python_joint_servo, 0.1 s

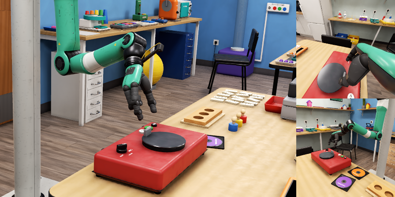R joints 13 -2 118 -31 -82 82, 573 -210 186, 47 0 -88, -1 -100 0, 49, tips 22 10 153, 22 105 155, 8 55 93. Camera 1215 -1503 626, -43 86 -26, 89 46 6
arm.servo_j([0.226, -0.032, 2.052, -0.538, -1.430, 1.430])
arm.gripper.move(0.049)
arm.move_thumb(0.022, 0.010, 0.153)
arm.move_index(0.022, 0.105, 0.155)
arm.move_middle(0.008, 0.055, 0.093)

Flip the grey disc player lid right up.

arm.servo_j([0.227, -0.032, 2.052, -0.535, -1.430, 1.430])
arm.gripper.move(0.050)
arm.move_thumb(0.022, 0.011, 0.153)
arm.move_index(0.022, 0.106, 0.155)
